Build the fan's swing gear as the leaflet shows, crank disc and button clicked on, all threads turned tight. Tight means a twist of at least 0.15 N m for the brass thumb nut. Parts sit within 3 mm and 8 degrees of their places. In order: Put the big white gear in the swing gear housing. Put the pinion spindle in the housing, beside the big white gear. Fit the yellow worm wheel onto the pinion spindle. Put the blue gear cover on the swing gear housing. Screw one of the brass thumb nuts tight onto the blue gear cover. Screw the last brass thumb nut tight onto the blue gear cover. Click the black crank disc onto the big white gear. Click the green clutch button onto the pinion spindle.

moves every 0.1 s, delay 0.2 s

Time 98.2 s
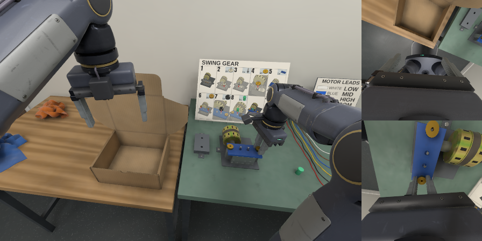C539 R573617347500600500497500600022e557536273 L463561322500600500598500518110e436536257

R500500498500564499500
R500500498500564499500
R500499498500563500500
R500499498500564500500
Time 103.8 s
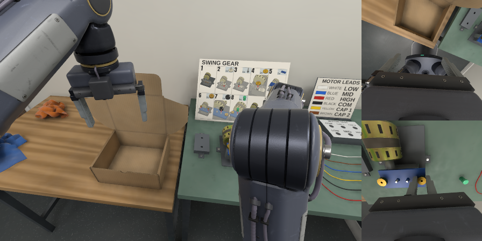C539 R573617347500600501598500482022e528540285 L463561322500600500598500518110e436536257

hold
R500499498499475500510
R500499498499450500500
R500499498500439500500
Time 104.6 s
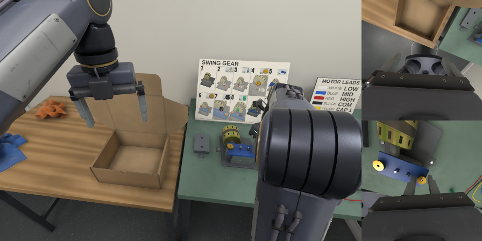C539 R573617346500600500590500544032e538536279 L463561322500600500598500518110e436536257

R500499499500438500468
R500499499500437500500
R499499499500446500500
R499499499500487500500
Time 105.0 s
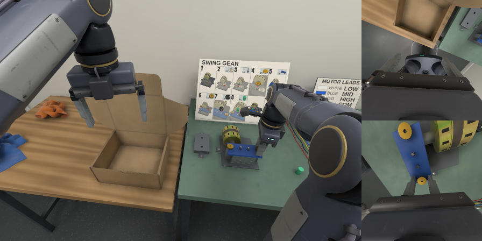C539 R573617347500600500521500598032e553535274 L463561322500600500598500518110e436536257

R500500499500532500500e486499503
R500500498500557500500
R500500498500564500500
R500500498500565500500
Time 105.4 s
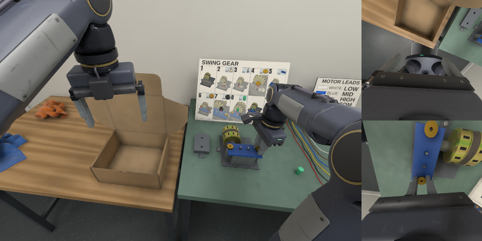C539 R572617347500600500498500600021e556535273 L463561322500600500598500518110e436536257

R500500498500564500500
R500500498500565500500
R500500498500565500500
R500500498500564500500
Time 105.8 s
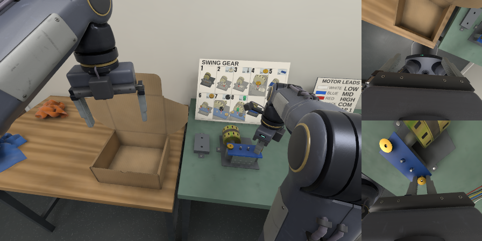C539 R572617347500600500576500565021e544536277 L463561322500600500598500518110e436536257

R500500498500560500500e456516525
R500500499500539499500
R500500500500516499500
hold
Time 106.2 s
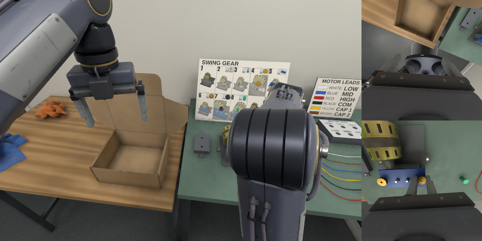C539 R572617346499600500598501481021e527540286 L463561322500600500598500518110e436536257

hold
R500500499500476500511
R500500499500451500500
R500500499500437500500
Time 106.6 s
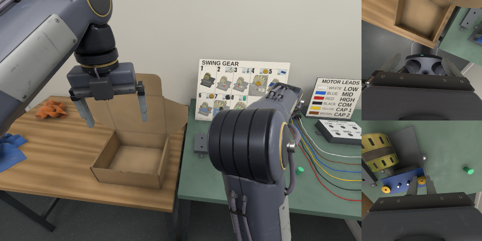C539 R572617347500600500595500468021e524542288 L463561322500600500598500518110e436536257

R501499499500521500500
hold
hold
hold
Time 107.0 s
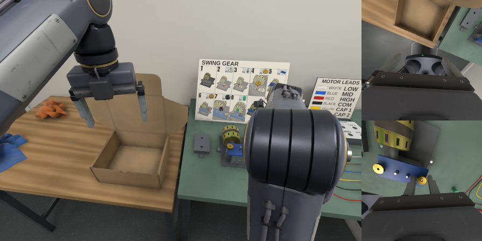C539 R572618346500600500600500508032e529539284 L463561322500600500598500518110e435536257

hold
R500499499500499500469
hold
hold
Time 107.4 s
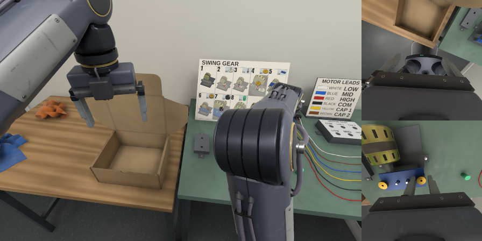C539 R573617346500600500598500482032e525541287 L463561322500600500598500518110e436536257

hold
hold
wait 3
R500500499500513500500
R500500499500523500500
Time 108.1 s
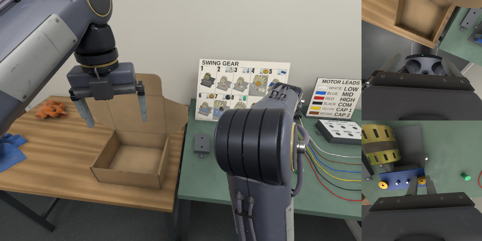C539 R573617347500600500599500483021e525541287 L463561322500600500598500518110e436536257

R500500499500519500500e486508510
R500500499500509500500
hold
hold
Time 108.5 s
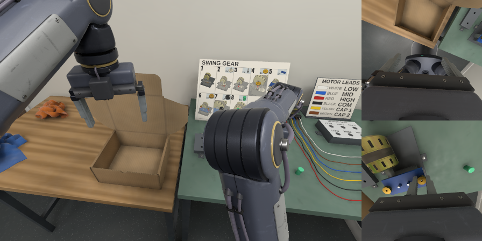C539 R572617347500600500593500464021e522543289 L463561322500600500598500518110e436536257

R500499499500502500510
hold
hold
hold
hold
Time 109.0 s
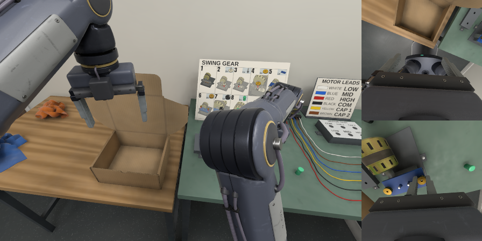C539 R572617347500600500593500462021e521543290 L463561322500600500598500518110e436536257

R500499499
hold
hold
R500492499e494503502
R500486500501498500500e490505504
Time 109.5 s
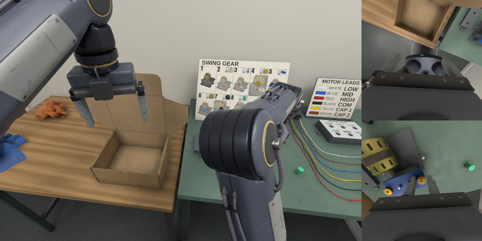C539 R573617347500600500592500461031e521544290 L463561322500600500598500518110e436536257

R499484504501490499500
R497487508500479499500
R495488513499468500500
R494489517499459500511
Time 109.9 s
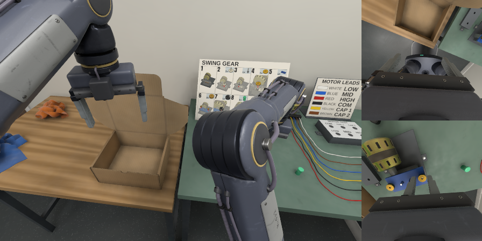C539 R572613348501600501595500470031e519545290 L463562322500600500598500518110e436536257

R494490519500456500500
R494491519500455500500
R494492519500455500500
R494493520500454500500
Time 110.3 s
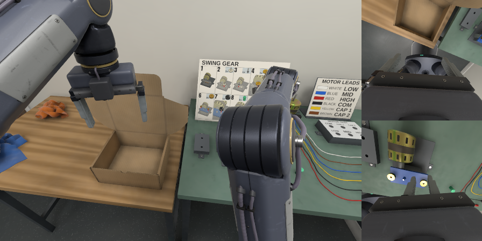C539 R570608355501600500596499527031e527542289 L463562322500600500598500518110e436536257

R494494519500454500500
R494494520500453500500
R493495520500453500500
R493496519500454501500
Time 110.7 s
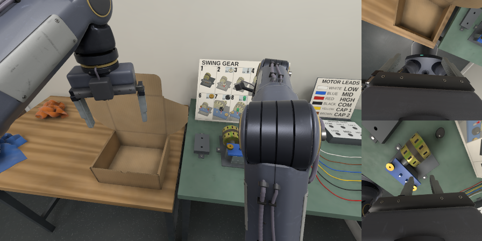C539 R567605365501600500552500585042e537541292 L463562322500600500598500518110e436536257

R493498519500454501500
R494499519500454500500e506508516
R494500520500453500500e504510517
R494501519500454500500
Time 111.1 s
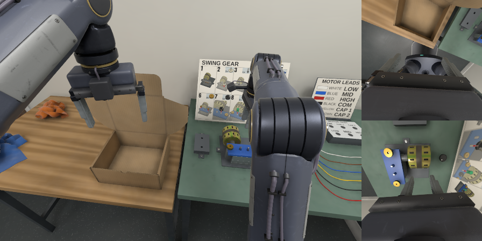C539 R564605373501600500488500599042e541544298 L463561322500600500598500518110e436536257

R494503519500455500500
R493505519500454500500
R493507519500454500500
R494510519500453500500
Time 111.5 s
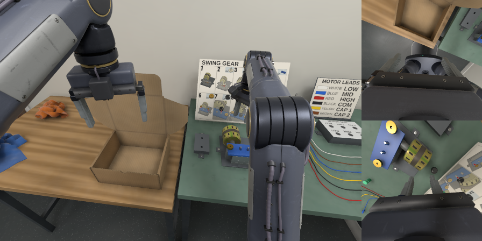C539 R562606381501600500430500572042e544548305 L463561322500600500598500518110e436536257

R494515519500455500500
R495520518501459500500
R495527514501467500500
R496531509500475500500
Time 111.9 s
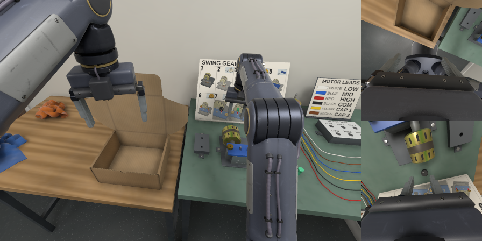C540 R560611389501600500403501523042e546552311 L463561322500600500598500518110e436536256

R498526505500486500500
R499519502
R500509499
Re496501501
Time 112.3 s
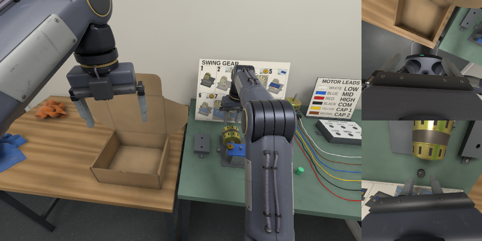C540 R559622393500600500400500492042e547556315 L463561322500600500598500518110e436536256

R500499499
hold
hold
R501503499500504500500
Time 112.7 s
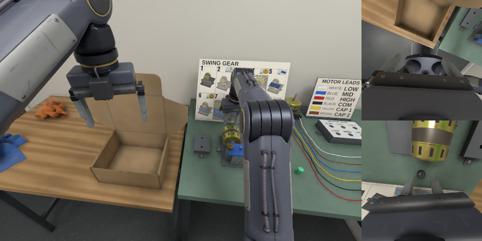C540 R559624393500600500400500492042e546556316 L463561322500600500598500518110e436536256

R501508499500508500500
R501513500500512500500
R501515500500512500500
R501514500500508500500
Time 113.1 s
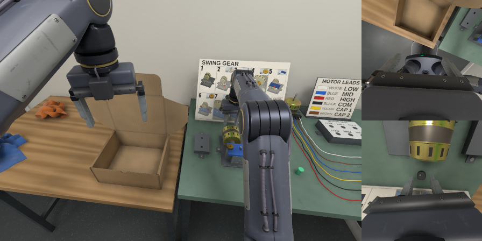C540 R559627393500600500400500502042e545557316 L463561322500600500598500518110e436536256

R500511499
R500506499
R499503499
hold
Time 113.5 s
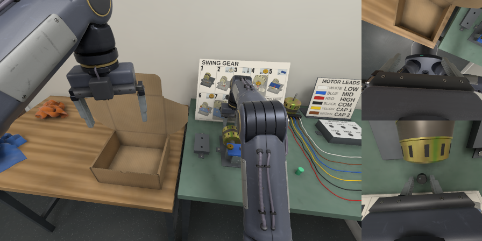C540 R559632393500600500400500509042e545558317 L463561322500600500598500518110e436536256

hold
R500499499500500500460
R500499499500500500460
R500499499500500500460
hold
R500499499500500500465
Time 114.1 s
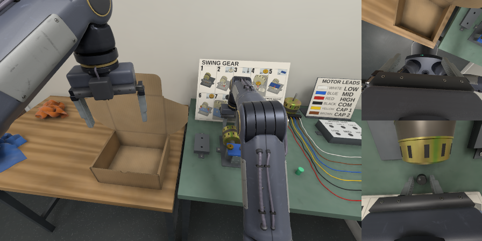C540 R559633393500600500400500509042e545558318 L463561322500600500598500518110e436536256

hold
hold
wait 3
R500491499
R500482499
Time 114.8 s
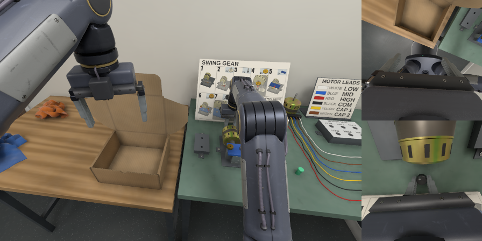C540 R559633393500600500400500509026e545558318 L463561322500600500598500518110e436536256

R500469496500498500500
R500460492500495500500
R500456484500490500500
R501458477500485500500
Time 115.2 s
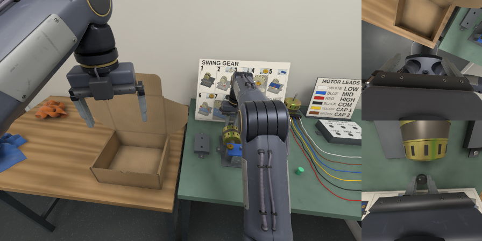C540 R559624392500600500400500507026e546555315 L463561322500600500598500518110e436536256

R502465469500480500500
R503473464500476500500
R503483461500474500500
R503490459499472500500
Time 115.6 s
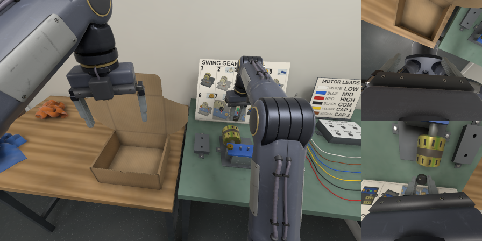C540 R560610384500600501401500488026e548549306 L463561322500600500598500518110e436536256

R504496459499472500500
R504500458500472500500
R503504458500472500500
R503507460500473500500
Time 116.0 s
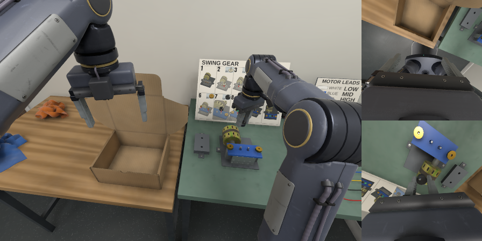C539 R562605366500600500416500446026e559539285 L463561322500600500598500518110e436536257

R503510465499476500500
R502512472499481500500
R501512483500489499500
R500510491500495500500
